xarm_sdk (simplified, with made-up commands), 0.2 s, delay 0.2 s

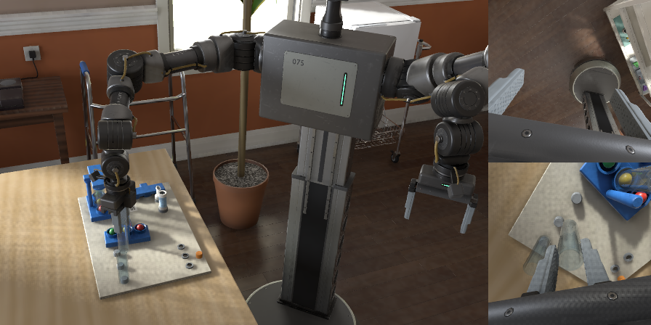R 571 -404 151, 0 0 -100, -100 -9 0, 29. L 490 393 378, 0 0 -100, 0 -100 0, 110. Base. Camera 1552 353 1091, -79 -32 -52, -39 92 4
right.set_servo_cartesian([571.4, -404.4, 150.9, -179.8, -0.1, -85.0])
right.set_gripper_position(225)
left.set_servo_cartesian([489.9, 393.0, 377.7, 180.0, 0.1, 0.0])
left.set_gripper_position(850)
base.move(0.0, 0.0, 0.0)

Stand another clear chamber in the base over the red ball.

right.set_servo_cartesian([483.6, -408.1, 163.2, -180.0, 0.1, -85.0])
right.set_gripper_position(209)
left.set_servo_cartesian([489.2, 392.6, 377.8, 180.0, 0.0, 0.0])
